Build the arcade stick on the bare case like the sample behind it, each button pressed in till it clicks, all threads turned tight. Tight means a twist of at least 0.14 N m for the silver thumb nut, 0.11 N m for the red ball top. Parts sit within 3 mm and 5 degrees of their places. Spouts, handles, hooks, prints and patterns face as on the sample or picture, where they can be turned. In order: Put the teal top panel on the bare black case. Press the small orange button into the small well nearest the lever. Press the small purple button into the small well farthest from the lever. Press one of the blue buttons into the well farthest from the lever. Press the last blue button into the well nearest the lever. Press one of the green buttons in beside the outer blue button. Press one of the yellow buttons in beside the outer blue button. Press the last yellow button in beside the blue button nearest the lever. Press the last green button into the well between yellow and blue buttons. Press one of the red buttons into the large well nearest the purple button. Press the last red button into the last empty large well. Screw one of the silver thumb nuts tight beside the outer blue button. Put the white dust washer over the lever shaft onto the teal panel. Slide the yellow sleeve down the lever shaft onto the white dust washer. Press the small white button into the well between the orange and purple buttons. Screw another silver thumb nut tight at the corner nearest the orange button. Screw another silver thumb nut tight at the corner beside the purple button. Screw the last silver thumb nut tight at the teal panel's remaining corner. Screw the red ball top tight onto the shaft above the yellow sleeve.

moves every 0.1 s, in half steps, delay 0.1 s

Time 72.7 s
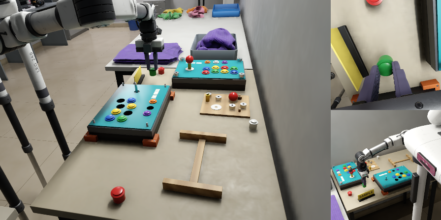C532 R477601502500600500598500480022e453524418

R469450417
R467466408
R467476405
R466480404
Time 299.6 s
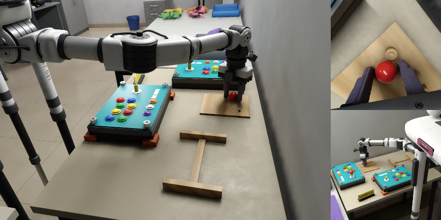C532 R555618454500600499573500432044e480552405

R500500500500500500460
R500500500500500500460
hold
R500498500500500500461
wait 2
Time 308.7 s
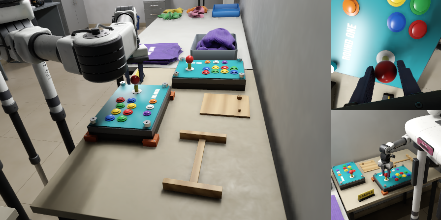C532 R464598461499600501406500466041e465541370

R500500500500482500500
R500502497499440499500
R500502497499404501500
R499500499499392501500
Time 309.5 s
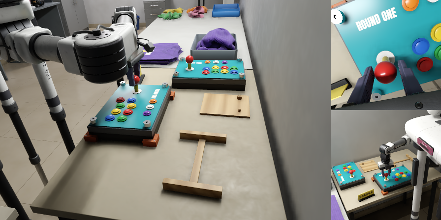C532 R463598460500600500480500402041e466541370

R501500499499388501500e501508499
R500500500501390501500
R499500501501390501500
R500500500500390500500
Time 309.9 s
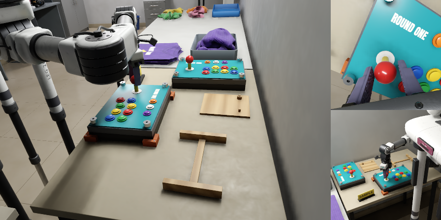C532 R464598460500600499559500419041e466542370

R500500500499388501500e501504501
R500500500499388501500
R501500501500390500500
R500500500500390500500
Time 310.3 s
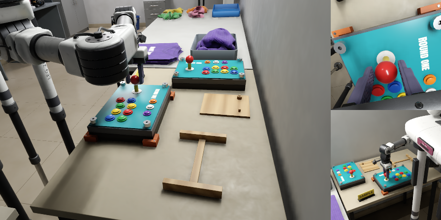C532 R464598460500600499599500490041e466542370

R500500500500390503500e499508499
R500500500500390503500
R500500500499390501500
R500500500500388500500
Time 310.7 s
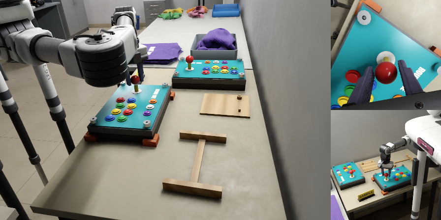C532 R464598460500600500575500566041e466543370

R500500500500388500500e499506501
R500500500499390501500
R500500500499390501500
R500500500500390503500
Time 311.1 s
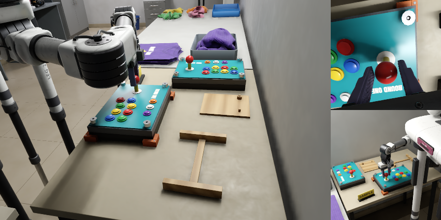C532 R464598460501600500501500600041e466543370

R500500500500388503500e499508496
R500500500500388500500
R500500500500390500500
R500500500499390501500
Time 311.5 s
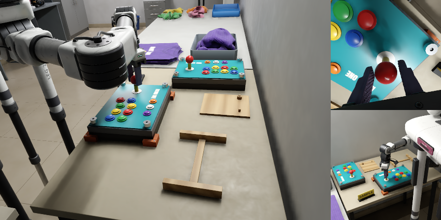C532 R464598460500600501427499568041e465544370

R500500500499406501500e501506499
R500500500500448500500
hold
hold
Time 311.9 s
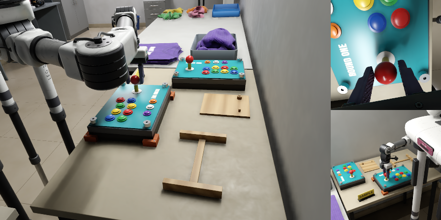C532 R464598460500600501401500511041e465545370

R500502500500500500460
R500502500500500500460
R500500500500502500460
hold
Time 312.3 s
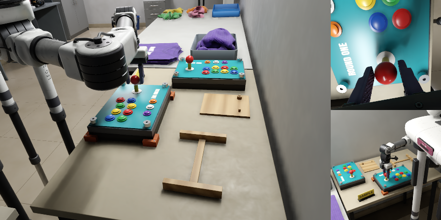C532 R464598460500600501401500510041e465545370

R500500500500500500490
R500500500500500500490
R500500500500516500490
R500500500500560500490
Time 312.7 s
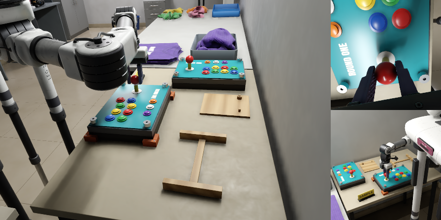C532 R464598460500600501401500511032e465545370

R500500500500596500500
R500500500501608499500
R500500500500610497500e500502500
R500500500499612499500
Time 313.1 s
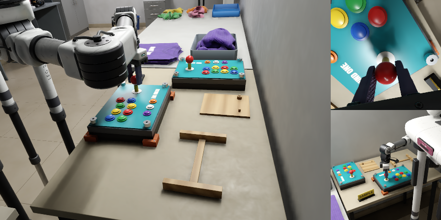C532 R464598460500600501424499566032e465544370

R500500500499612499500
R500500500500610497500
R501500499500610497500
R501500499500612500500
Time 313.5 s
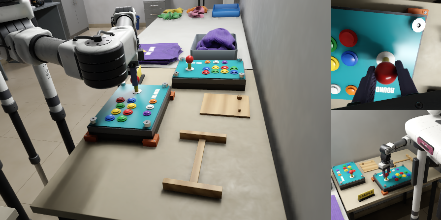C532 R464598460501600501498499600032e465544370

R501500499500612500500e501502504
R501500499500612497500
R501500499500612497500
R501500499500610497500
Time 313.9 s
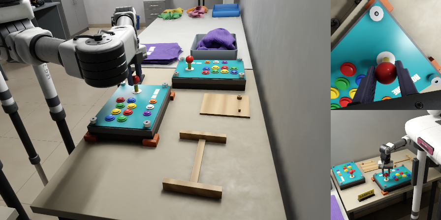C532 R464598460500600500573500569032e466543370

R501500499500610497500
R501500499500612497500e500500500
R500500497500612497500
R500500497500610497500
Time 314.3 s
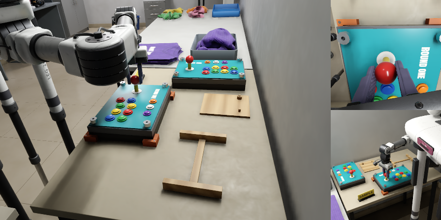C532 R464598460499600500600501492032e466543370

R500500497499610496500
R499500499497612497500e504496502
R499500499499612499500
R499500499499610499500
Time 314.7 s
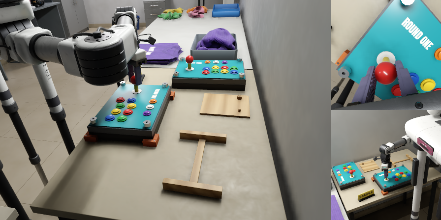C532 R464598460499600500561501421032e466542370

R499500499499610499500e503496503
R499500499499612499500
R499500499499612499500
R499500499499610499500
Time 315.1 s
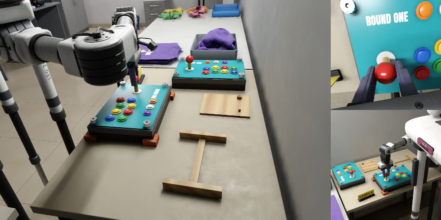C532 R464599460500600501482500402032e465542370

R499500499500610500500e500500503
R500500500500612500500
R500500500500594500500
R500500500500550500500
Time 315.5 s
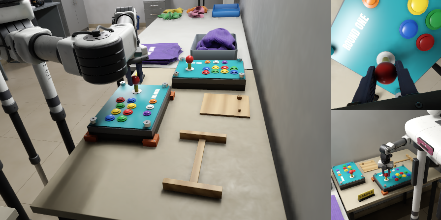C532 R464599460500600500415500447032e465541370

R500500500500516500500
hold
hold
R500500500500500500510
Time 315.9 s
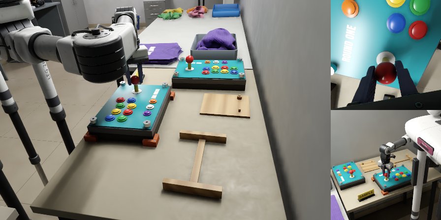C532 R464599460499600500405500468032e465541370

R500500500500500500509
hold
hold
hold
hold
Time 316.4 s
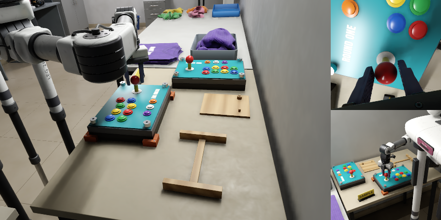C532 R464599460499600500405500468041e465541370

R500500500500482500500
R500500500500440500500
R500498500499404501500e503508503
R500498500499390501500
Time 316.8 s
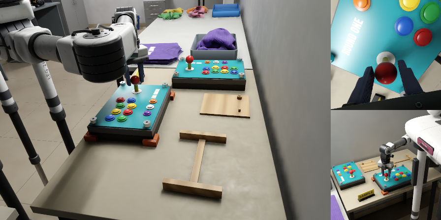C532 R464599460499600500419500441041e465541370

R500500500500390500500
R500500500500390500500
R499500499499388501500
R500500500499388501500e500510500
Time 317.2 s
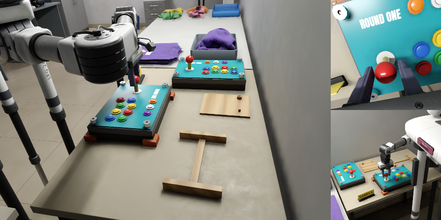C532 R464598460500600500489500401041e466541370

R500500500500390503500
R500500500501390501500
R500500500500388500500
R500500500500388500500
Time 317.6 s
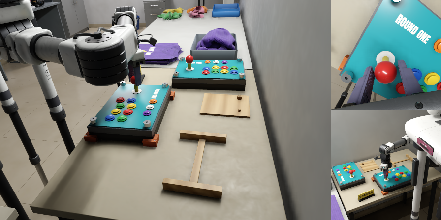C532 R464598460500600500566500425041e466543370

R500500500499390501500e501504501
R500500500499390501500
R501500501501388501500
R500500500501388501500
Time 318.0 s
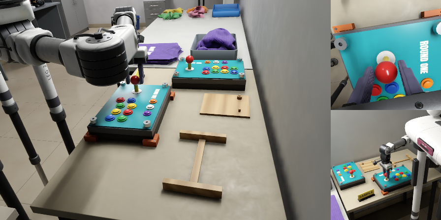C532 R464598460500600499600500499041e466543371

R500500500499390501500
R500500500499390501500
R500500500500388500500
R500500500501388501500e497512497
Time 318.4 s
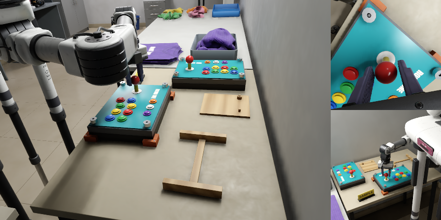C532 R464598460501600500568500573041e466542370

R500500500499390501500
R500500500499390501500
R500500500499388501500
R500500500500388500500
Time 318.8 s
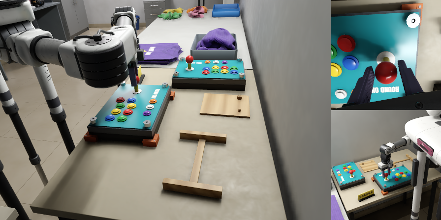C532 R464598460500600500491500600041e466543370

R500500500501390501500
R500500500500390503500e500508503
R500500500499388501500
R500500500500388500500
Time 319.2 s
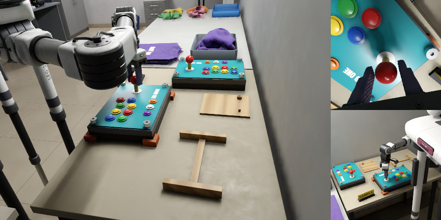C532 R464598460499600501420499560041e465544370

R500500500500406500500
R500500500500450500500
hold
R500500500500498500500
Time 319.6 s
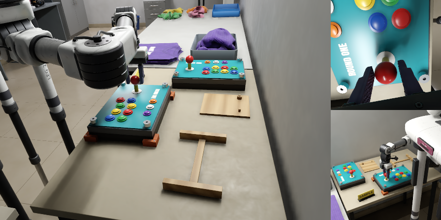C532 R464598460500600501401500511041e465544370

R500500500500500500460
hold
hold
hold
hold
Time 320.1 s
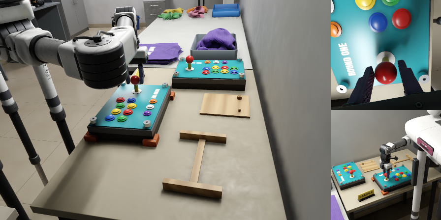C532 R464598460500600501401500511036e465544370

hold
R500500500500518500500
R500500500500560500500e500504500
R500500500500594500500
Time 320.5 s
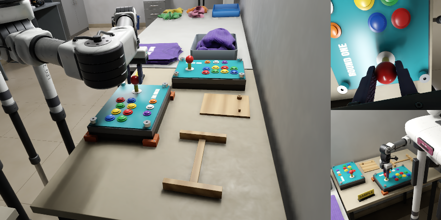C532 R464598460500600501401499516032e465544370

R500500500499608499500
R500500500500612497500e500502500
R500500500500612497500
R500500500499610499500
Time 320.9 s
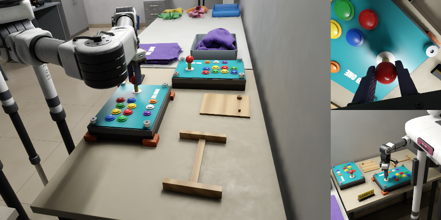C532 R464598460500600501440499580032e465544370

R500500500499610499500
R501500499500612497500
R501500499500612497500
R501500499499610499500
